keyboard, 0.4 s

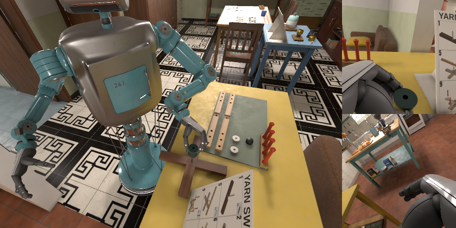R -506 570 269, 85 35 -41, -51 30 -81, 96, tips 15 -12 123, 21 106 124, 4 106 125. L 69 567 383, -13 68 -72, -98 0 18, 26, tips 15 -24 125, 22 -65 126, 5 -67 125. Base. Camera 678, -3 69 72, 100 4 0

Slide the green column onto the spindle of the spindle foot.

L> f9 x15
